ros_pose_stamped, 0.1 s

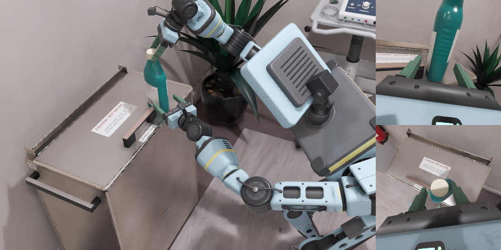R 651 -386 1089, 59 -2 -81, -2 -100 1, 58. L 629 -332 906, 43 -90 5, -90 -43 0, 80. Camera 731 914 1858, -11 -75 -65, -98 18 -5
right_pose: {position: {x: 0.6506, y: -0.3855, z: 1.0888}, orientation: {x: 0.951, y: -0.009, z: 0.309, w: 0.008}}
right_gripper: {position: 0.0579}
left_pose: {position: {x: 0.6287, y: -0.3318, z: 0.9064}, orientation: {x: 0.585, y: -0.367, z: 0.612, w: 0.386}}
left_gripper: {position: 0.0803}

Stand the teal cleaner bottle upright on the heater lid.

right_pose: {position: {x: 0.6504, y: -0.3851, z: 1.0894}, orientation: {x: 0.936, y: -0.124, z: 0.327, w: 0.048}}
left_pose: {position: {x: 0.6289, y: -0.3317, z: 0.9063}, orientation: {x: 0.585, y: -0.367, z: 0.612, w: 0.386}}
